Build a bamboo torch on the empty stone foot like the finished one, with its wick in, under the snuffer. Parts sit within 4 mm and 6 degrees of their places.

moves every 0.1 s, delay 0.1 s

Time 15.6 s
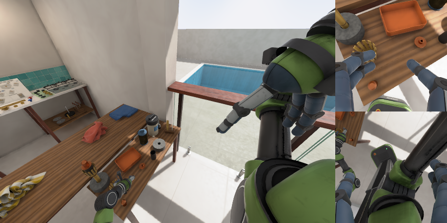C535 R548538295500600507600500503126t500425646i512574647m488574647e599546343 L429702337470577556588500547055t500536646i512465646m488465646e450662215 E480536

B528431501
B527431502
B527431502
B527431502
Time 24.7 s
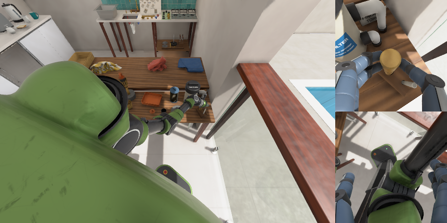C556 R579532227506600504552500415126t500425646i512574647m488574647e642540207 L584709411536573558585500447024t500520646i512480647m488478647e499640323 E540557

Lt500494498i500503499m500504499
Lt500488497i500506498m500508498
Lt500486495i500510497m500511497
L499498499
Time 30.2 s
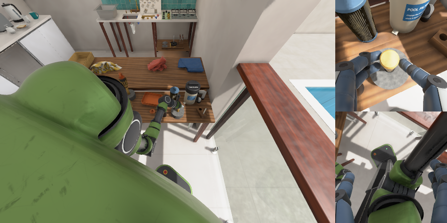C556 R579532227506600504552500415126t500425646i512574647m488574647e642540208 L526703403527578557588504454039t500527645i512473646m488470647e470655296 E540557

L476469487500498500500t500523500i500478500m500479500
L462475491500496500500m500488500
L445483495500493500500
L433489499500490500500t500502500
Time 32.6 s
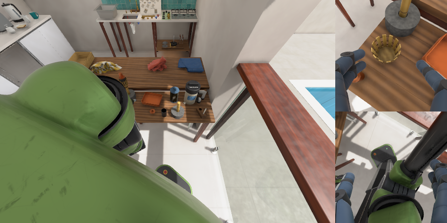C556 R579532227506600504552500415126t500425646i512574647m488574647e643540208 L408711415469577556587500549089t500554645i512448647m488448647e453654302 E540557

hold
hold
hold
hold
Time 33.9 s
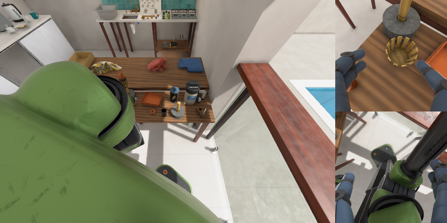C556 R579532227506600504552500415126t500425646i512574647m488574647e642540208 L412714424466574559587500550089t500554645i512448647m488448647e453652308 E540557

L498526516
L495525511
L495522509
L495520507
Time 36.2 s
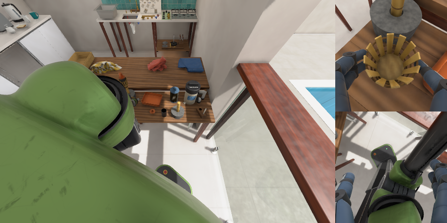C556 R579532227506600504552500415126t500425646i512574647m488574647e642540208 L411729432465572560587500550080t500549645i512452646m488452647e447646321 E540557

Lt500495500i500505500m500504500
Lt500495500i500505500m500505500
Lt500495500i500505500m500505500
Lt500495500i500505500m500505500
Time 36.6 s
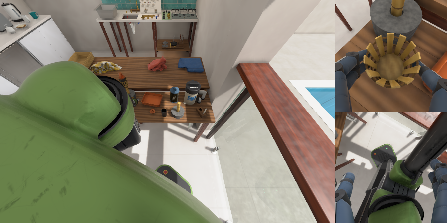C556 R579532227506600504552500415126t500425646i512574647m488574647e642540208 L411729432465572560587500550069t500543645i512458646m488456647e447646321 E540557

Lt500495500i500505500m500505500
Lt500501500i500500501m500505500
Lt500498500i500501500m500501500
Lt500494499i500505499m500504499
Lt500488498i500508499m500506499
L500494499t500487498i500509499m500508499
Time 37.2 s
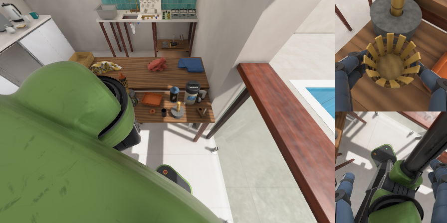C556 R579532227506600504552500415126t500425646i512574647m488574647e642540208 L411729432465572560587500550064t500541645i512460647m488460647e447646321 E540557

L500485499i500510499m500509499
L505472497500502500500
L512458493500505500500
L524448489500508500500
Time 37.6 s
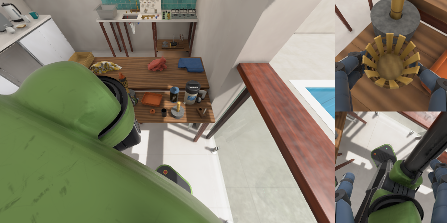C556 R579532227506600504552500415126t500425646i512574647m488574647e642540208 L412724431466572560587500549063t500540645i512460646m488460647e450648316 E540557

L535444486500511500500
L544446484500514500500
L550450483500516500500
L555454483500517500500
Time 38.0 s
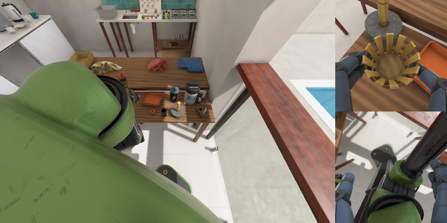C556 R579532227506600504552500415126t500425646i512574647m488574647e642540208 L423707428473572564592500538063t500540645i512460646m488460647e456653306 E540557

L558459483500518500500
L560462483500519500500
L562465483500520499500
L564468484501521499500
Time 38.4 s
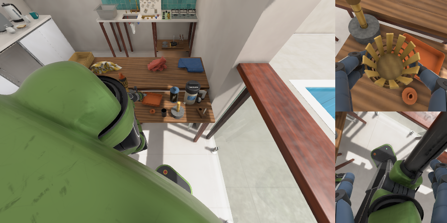C556 R579532227506600504552500415126t500425646i512574647m488574647e642540208 L441695423486572568598501520063t500540645i512460646m488460647e460655299 E540557

L565470484501521499500
L566473484500521500500
L567474484500520500500
L568477484500519500500
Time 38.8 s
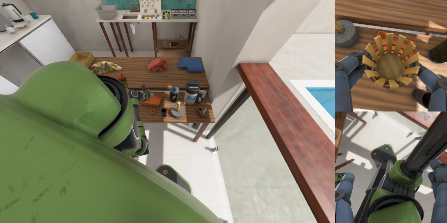C556 R579532227506600504552500415126t500425646i512574647m488574647e642540208 L462685418501572569600500498063t500540645i512460646m488460647e463656296 E540557

L568479484500519499500
L569480485500518499500
L569481485500517499500
L570483485500516499500
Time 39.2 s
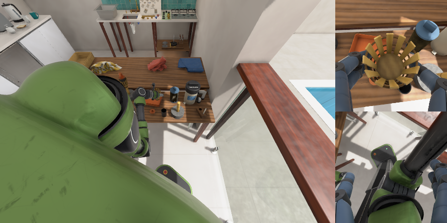C556 R579532227506600504552500415126t500425646i512574647m488574647e642540208 L484679413515572568598500479063t500540645i512460646m488460647e465656295 E540557

L570486485500515499500
L570488485500514500500
L570490485500513500500
L566494486500512500500
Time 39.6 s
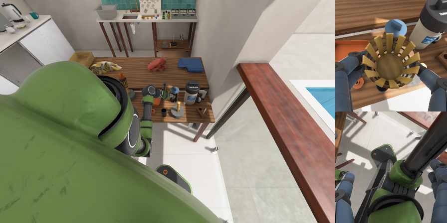C556 R579532227506600504552500415126t500425646i512574647m488574647e642540208 L506675408525572565593500464063t500540645i512460646m488460647e468656296 E540557

L557499488500510499500
L542506491500507499500
L525513494
L512514497
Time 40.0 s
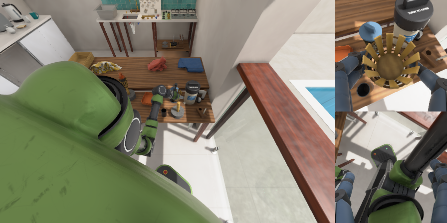C556 R579532227506600504552500415126t500425646i512574647m488574647e642540208 L523675405531572562589500454063t500540645i512460646m488460647e470655297 E540557

hold
L500505499500501500500
hold
hold
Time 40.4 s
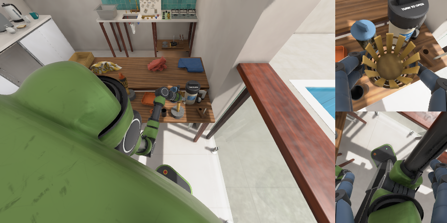C556 R579532227506600504552500415126t500425646i512574647m488574647e642540208 L526678404532572561588500453063t500540645i512460646m488460647e470655297 E540557

hold
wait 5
L500503500
L501507501499500500500
L501511501
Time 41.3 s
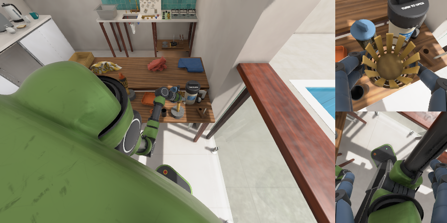C556 R579532227506600504552500415126t500425646i512574647m488574647e642540208 L526679405532572561588500453063t500540645i512460646m488460647e470655297 E540557

L500512501
L499512500
L499513500
L499516499
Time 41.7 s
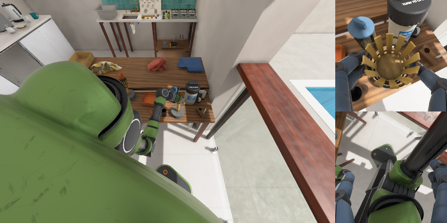C556 R579532227506600504552500415126t500425646i512574647m488574647e642540208 L526683405532573561588500453063t500540645i512460646m488460647e470655297 E540557

L499519499
L499519499
L499516499
L499510499
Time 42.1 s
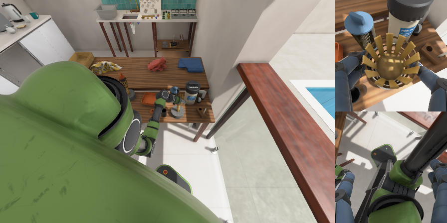C556 R579532227506600504552500415126t500425646i512574647m488574647e642540208 L526688405532573561588500453063t500540645i512460646m488460647e470655296 E540557

hold
hold
hold
L499500499t500494500i500505500m500505500
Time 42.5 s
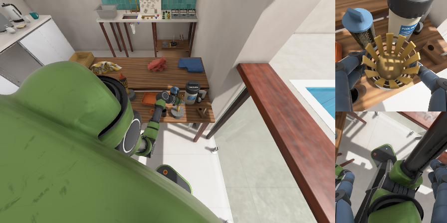C556 R579532227506600504552500415126t500425646i512574647m488574647e642540208 L526690405532573561588500453063t500540645i512460647m488460647e470656296 E540557

L499499500t500501500i500500501m500500501
L499497500t500502500i500498500m500498500
L499494499t500503500i500497500m500497500
L497488496t500503500i500496500m500496500
L495480492t500508500i500493500m500493500
L492471488t500513500i500489500m500489500
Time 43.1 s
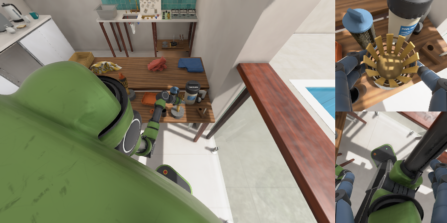C556 R579532227506600504552500415126t500425646i512574647m488574647e642540208 L526688404532573560588500453070t500543645i512456647m488457647e470656295 E540557

L489465484t500511500
L481467480500499501500
L470476476499499501500
L457494474498498501500
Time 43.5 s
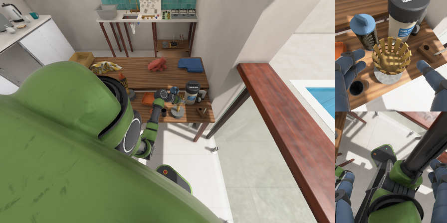C556 R579532227506600504552500415126t500425646i512574647m488574647e642540208 L522678399532573561588500453091t500555645i512447647m488447647e468656291 E540557

L448511475497497501500
L446529479496496501500
L448541484495495502500
L453551491494493502500
